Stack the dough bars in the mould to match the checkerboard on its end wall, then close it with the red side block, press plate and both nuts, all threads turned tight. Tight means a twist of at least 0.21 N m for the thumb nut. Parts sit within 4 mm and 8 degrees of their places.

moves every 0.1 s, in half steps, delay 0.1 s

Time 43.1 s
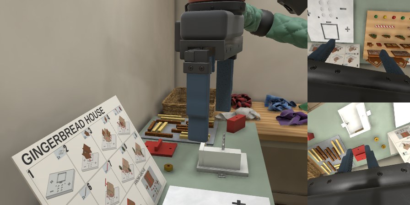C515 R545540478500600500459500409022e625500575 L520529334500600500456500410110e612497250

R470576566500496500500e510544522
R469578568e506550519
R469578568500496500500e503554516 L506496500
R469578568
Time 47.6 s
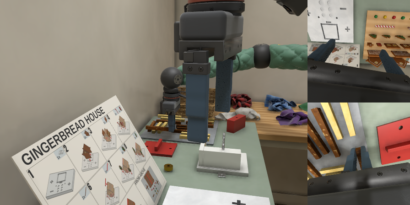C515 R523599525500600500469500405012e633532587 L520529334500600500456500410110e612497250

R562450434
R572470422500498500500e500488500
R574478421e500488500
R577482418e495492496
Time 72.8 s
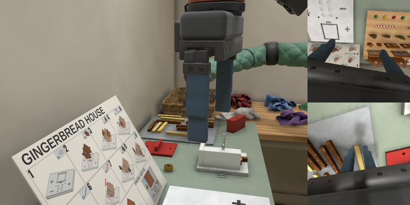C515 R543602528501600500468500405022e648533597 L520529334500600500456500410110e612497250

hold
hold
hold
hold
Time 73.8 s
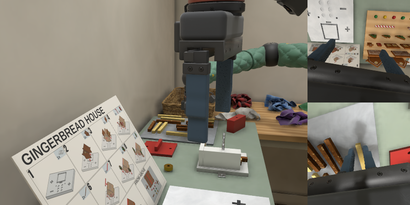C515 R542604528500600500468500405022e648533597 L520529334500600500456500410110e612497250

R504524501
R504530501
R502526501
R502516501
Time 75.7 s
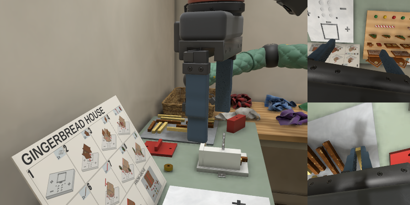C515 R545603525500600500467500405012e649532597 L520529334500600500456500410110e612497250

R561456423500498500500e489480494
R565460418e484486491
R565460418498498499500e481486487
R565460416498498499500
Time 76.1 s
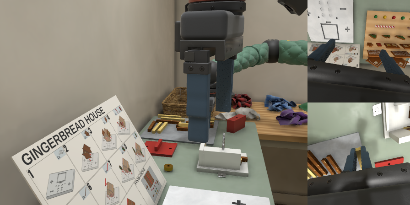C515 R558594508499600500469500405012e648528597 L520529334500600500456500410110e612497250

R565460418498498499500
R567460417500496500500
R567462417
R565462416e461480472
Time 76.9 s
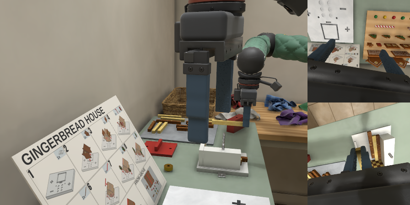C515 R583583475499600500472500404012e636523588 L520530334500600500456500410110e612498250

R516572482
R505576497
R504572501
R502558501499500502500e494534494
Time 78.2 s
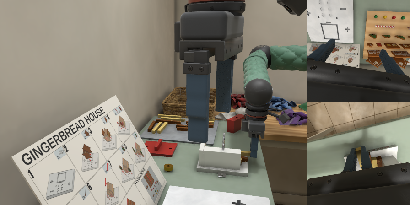C515 R586607470500600500473500404012e633536586 L520529334500600500456500410110e612497250

R495508496
R487502502
R479498506
R479496508
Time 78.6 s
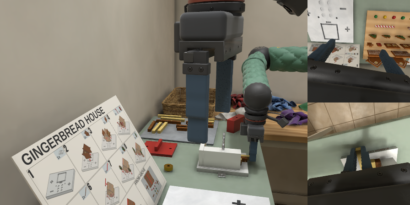C515 R583609470500600500474500403012e631537585 L520529334500600500456500410110e612497250

R481496506
R485496506
R491498503
R495498503
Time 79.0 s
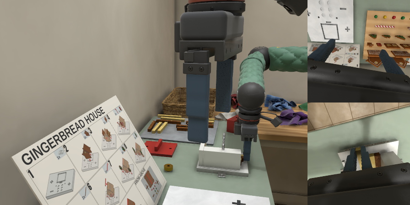C515 R579609471500600500474500403012e631537585 L520529334500600500456500410110e612497250

R497498501500500500510
hold
hold
hold
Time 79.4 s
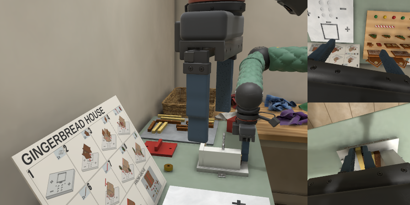C515 R578609471500600500474500403022e631537584 L520529334500600500456500410110e612497250

hold
hold
R522496497
R537496495500502500500
R537498510
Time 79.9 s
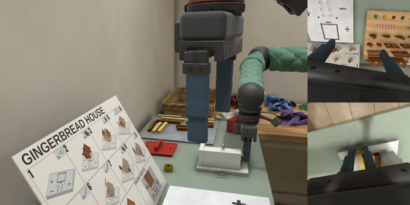C515 R582609470500600500473500404022e632537585 L520530334500600500456500410110e612497250

R525498525
R505498525
R485498514
R475498505
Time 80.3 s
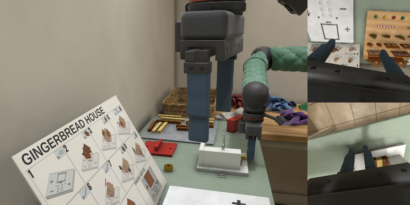C515 R583609474500600500473500404022e635537588 L520529334500600500456500410110e612497250

R476498503
R487498502
R495496503
Re495498496
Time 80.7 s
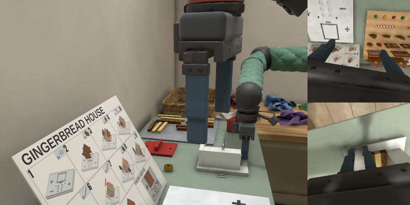C515 R580609475500600500473501404022e634537587 L519530334500600500456500410110e612497250

hold
hold
R507482498497500501500
R511466504
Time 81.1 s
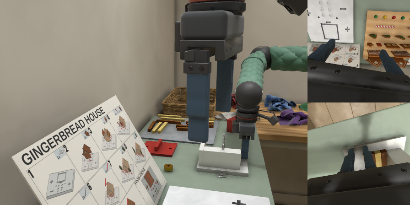C515 R580608475500600500473500404022e634536587 L520529334500600500456500410110e612497250

R507462536
R501472574
R497482600e571486548
R496492608e575488548
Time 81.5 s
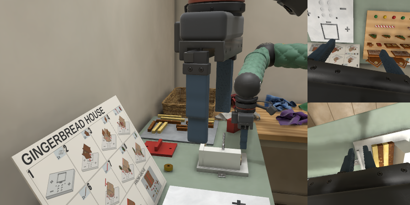C515 R580602487500600499473499404022e645532595 L520529334500600500456500410110e612497250

R496496610
R495498612
R493496611
R493496611
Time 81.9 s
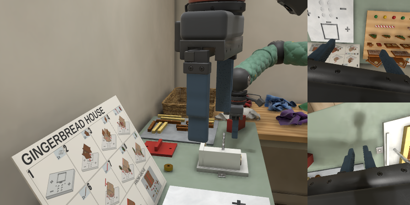C515 R579602510500600499473499404022e662531604 L520529334500600500456500410110e612497250

R495498612e565492527
R495498612e558492521
R494496608
R494496608
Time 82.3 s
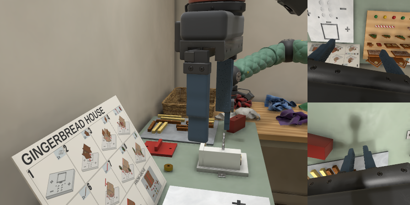C515 R577602532500600499473499404022e677530609 L520529334500600500456500410110e612497250

R496496610
R496498610
R495496612
R494498609e529496507
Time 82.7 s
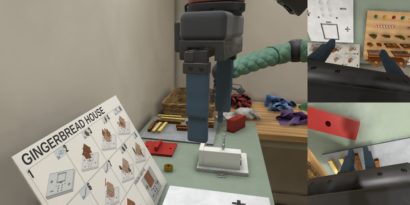C515 R576602555500600499473499404022e688531612 L520529334500600500456500410110e612497250

R495500606
R496504596
R499510569
R500514540
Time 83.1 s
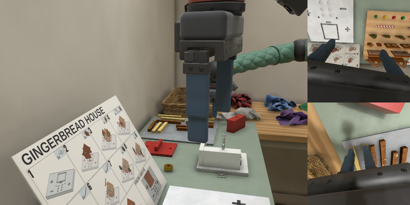C515 R574603574500600499473499404022e694531614 L520529334500600500456500410110e612497250

R500510519
hold
R502498501
hold
R504500501500502500500
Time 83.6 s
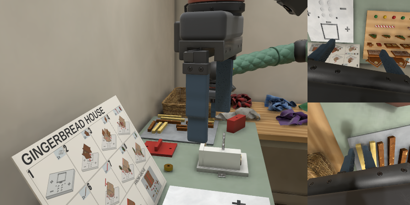C515 R574604576500600499473499404022e695531614 L520529334500600500456500410110e612497250

R502510501
R502522501502502501500
R500528500
R502524501
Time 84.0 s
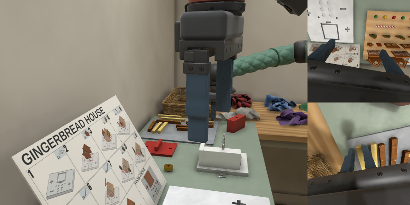C515 R574609577500600500472500404022e694533614 L520529334500600500456500410110e612497250

R502514501
hold
hold
R502498501500500500489
hold
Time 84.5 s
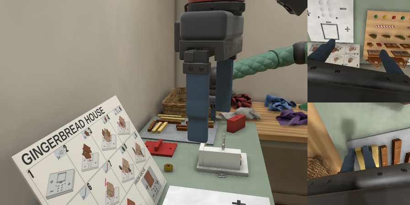C515 R574611576500600500472500404022e694534614 L520529334500600500456500410110e612497250

hold
hold
R504498501500500500497
hold
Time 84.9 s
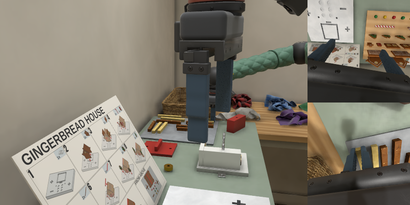C515 R574611577500600500472500404012e694534614 L520529334500600500456500410110e612497250

hold
hold
R503478497
R504460489
R503450459e480478498
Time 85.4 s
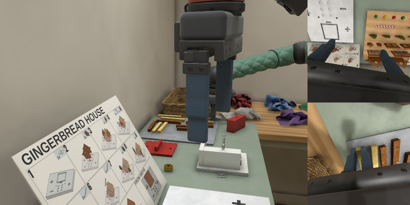C515 R574607576500600500472500404012e694532614 L520529334500600500456500410110e612497250

R504454423
R506464399
R506472391
R506478391
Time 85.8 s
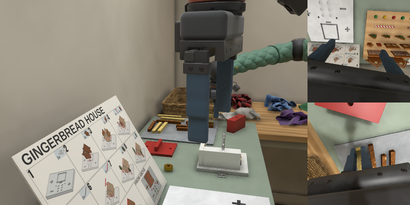C515 R575600557500600501472501404012e688529612 L520530334500600500456500410110e612498250

R507478389e440492485
R509478389e435490481
R508478391500498500500e435492481
R507480387e426496476
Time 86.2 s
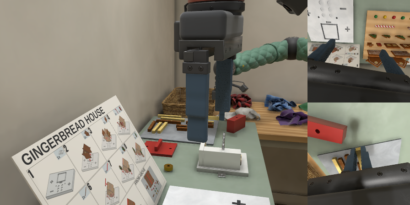C515 R576596534500600501472501404012e676527609 L520530334500600500456500410110e612498250

R507478389e425494473
R507478387e418492467
R508480391e421496466
R507476387e414492459
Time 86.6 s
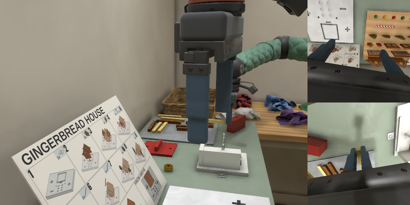C515 R577592510500600501472501404012e661525603 L520529334500600500456500410110e612497250

R506476391e414494455
R507476389e411494450
R507480389498498499500e409492443
R507478389
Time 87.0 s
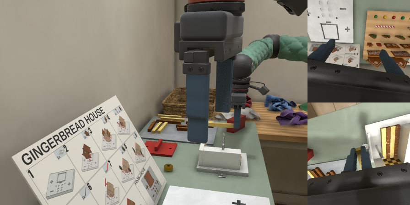C515 R577588487500600501473501404012e643523594 L520530334500600500456500410110e612497250

R508482391
R507504393
R508530406
R505558439
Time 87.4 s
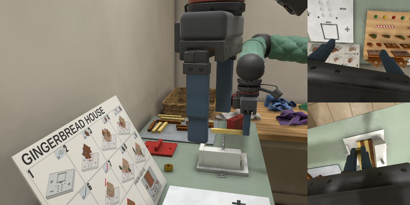C515 R578589465500600501473501404012e627524581 L520530334500600500456500410110e612497250

R504570474e473544479
R503566497e490536492
R503548503
R504526501
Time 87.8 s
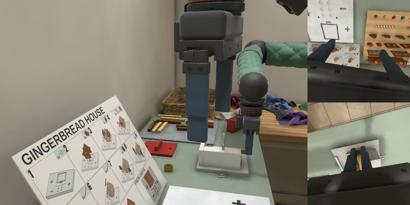C515 R578602462500600500473500404012e624530578 L520530334500600500456500410110e612497250

hold
hold
hold
hold
